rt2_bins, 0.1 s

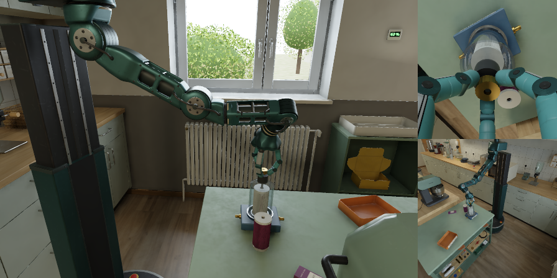R 557 211 218, -1 -1 -100, 76 -65 0, 23, tips 0 -19 152, 17 10 152, -17 10 152. Base. Camera 680 -601 640, -35 87 -35, 93 38 0

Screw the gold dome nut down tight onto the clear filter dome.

0 128 128 128 128 127 95 241 128 129 128 128 128 128 129 128 128 128 128 128
